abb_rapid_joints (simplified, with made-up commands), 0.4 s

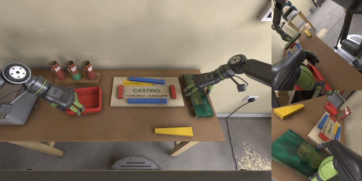R joints 72 54 -99 65 132 -63 -100, 476 -327 804, 1 0 -100, -4 100 0, 96, tips 15 -12 123, 23 104 125, 7 106 125, -10 40 66, -22 39 59. L joints 81 77 -102 112 119 -59 -80, 333 271 889, 1 0 -100, 18 98 0, 54, tips 15 -12 124, 23 -82 125, 6 -81 125, -10 -40 66, -22 -39 60. Torso joints 439. Base. Head 0 56. Camera 94 0 1396, 56 0 -83, 0 -100 0
T_ROB_R: MoveAbsJ [71.7,54.3,-99.4,65.3,131.7,-62.9,-99.8], v10, fine, tool0;
T_ROB_R: g_MoveTo 96.0;
T_ROB_R: Set_thumb [14.8,-12.2,123.0];
T_ROB_R: Set_index [23.5,104.1,124.9];
T_ROB_R: Set_middle [6.6,106.0,125.3];
T_ROB_R: Set_ring [-9.8,40.2,65.8];
T_ROB_R: Set_little [-21.6,39.4,59.2];
T_ROB_L: MoveAbsJ [81.0,76.7,-101.6,112.2,118.5,-59.2,-79.9], v10, fine, tool0;
T_ROB_L: g_MoveTo 54.1;
T_ROB_L: Set_thumb [15.2,-12.4,124.0];
T_ROB_L: Set_index [23.1,-81.7,125.5];
T_ROB_L: Set_middle [5.9,-81.3,125.0];
T_ROB_L: Set_ring [-9.9,-39.8,65.6];
T_ROB_L: Set_little [-21.6,-39.1,59.8];
Set_torso [438.9];
Set_base [0.0,0.0,0.0];
Set_head [0.0,55.9];

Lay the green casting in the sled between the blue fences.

T_ROB_R: MoveAbsJ [71.7,54.2,-99.4,65.3,131.7,-62.9,-99.9], v10, fine, tool0;
T_ROB_R: g_MoveTo 86.4;
T_ROB_R: Set_thumb [14.9,-2.7,124.4];
T_ROB_R: Set_index [23.3,102.2,125.6];
T_ROB_R: Set_middle [6.5,97.2,125.2];
T_ROB_R: Set_ring [-9.8,40.0,65.2];
T_ROB_R: Set_little [-21.6,38.7,59.4];
T_ROB_L: g_MoveTo 54.6;
T_ROB_L: Set_thumb [15.3,-12.1,123.8];
T_ROB_L: Set_index [23.2,-81.9,125.4];
T_ROB_L: Set_middle [5.8,-81.3,125.0];
T_ROB_L: Set_ring [-9.9,-39.9,65.7];
T_ROB_L: Set_little [-21.5,-39.1,59.8];
Set_base [0.1,0.0,0.0];
Set_head [0.1,55.9];
